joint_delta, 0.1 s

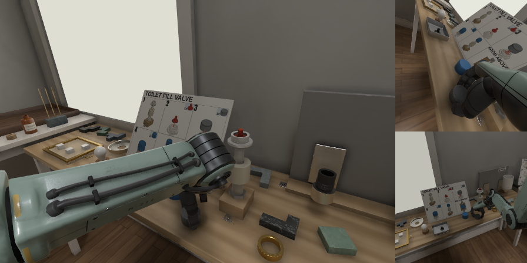R joints 6 7 76 35 -68 -71, 554 72 23, 0 0 -100, 56 83 0, 47, tips 19 22 149, 31 89 150, 8 88 149, -14 48 80. Torso joints 772. Base. Camera 298 -230 416, 64 67 -38, 71 -70 -4

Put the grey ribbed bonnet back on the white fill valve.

R500500505500493498482t502525495i499489498m499491498r500500496 B500500500
